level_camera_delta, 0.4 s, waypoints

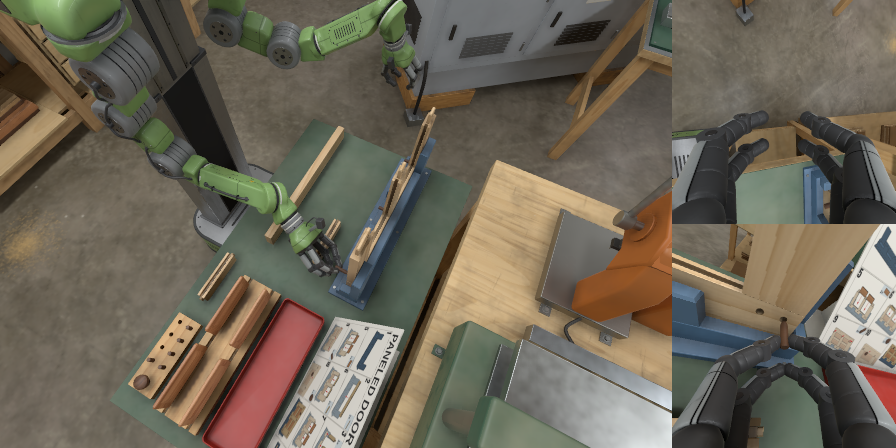R 0 904 289, 64 45 -62, -43 -46 -78, 4, tips 18 -9 147, 18 11 147, -18 6 146, -18 -5 146. L 224 802 885, 34 94 10, 82 -25 -51, 34, tips 19 25 146, 18 -25 146, -18 -26 147, -18 25 147. Base. Camera 972, 1 91 42, 100 -1 0

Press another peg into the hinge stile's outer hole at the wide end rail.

R508502496500500500496t500512494i500482492m500486493r500514493 L500500500500500500499t500500500i500500500m500500500 B500500500
